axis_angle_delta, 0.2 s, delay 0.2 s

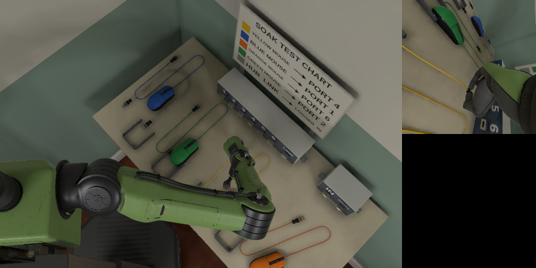R 281 -529 41, 12 -44 -89, 86 49 -13, 2, tips 17 35 106, 19 59 107, 6 45 62, -10 44 55. Base. Camera -129 -375 1376, 35 -1 -94, -7 -100 -1

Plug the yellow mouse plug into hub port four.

position: 0.1 0.0 0.0; gripper: 0.0; thumb: 0.1 0.8 -0.4; index: 0.1 -0.8 -0.5; middle: 0.0 0.0 0.1; ring: 0.0 -0.1 0.0
base: -0.7 0.0 2.9
